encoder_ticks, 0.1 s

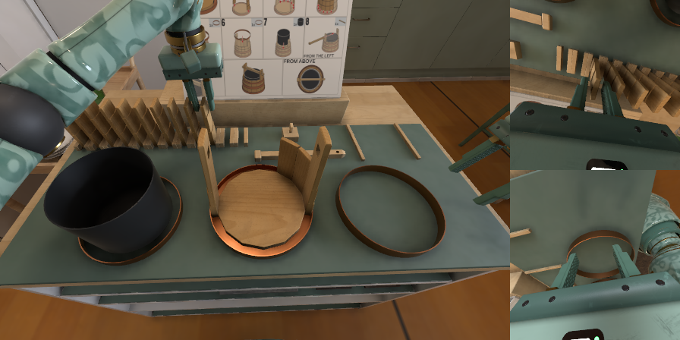R joints 54 91 -33 115 145 -105 147, 408 -395 103, 0 33 -94, -100 0 0, 60. L joints 98 13 -63 64 127 -139 -80, 629 101 124, 0 -3 -100, 0 100 -3, 24. Torso joints 206. Base. Camera 202 -3 412, 62 -2 -78, -3 -100 0
2659,3088,1671,3352,3693,849,3723,60,3165,2198,1332,2779,3492,469,1138,24,206,0,0,2048

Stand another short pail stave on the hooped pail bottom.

2659,3088,1671,3352,3693,849,3723,60,3164,2197,1332,2776,3490,469,1135,0,206,0,0,2048
